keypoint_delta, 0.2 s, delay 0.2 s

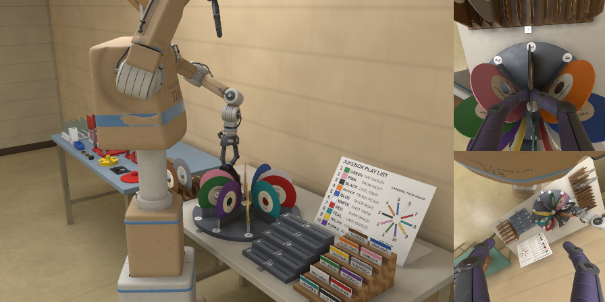R -25 90 1527, 14 99 1, -2 0 100, 118, tips 0 -68 147, 0 67 147. L 3 689 1899, -5 100 -3, 81 6 59, 0, tips 0 8 145, 0 -6 146. Base. Camera 880, 0 31 95, 100 1 0

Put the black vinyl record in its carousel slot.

R500500500499500529500500472t500512499i500482499 L500493500522503515478499484t500519500i500480500 B500500500
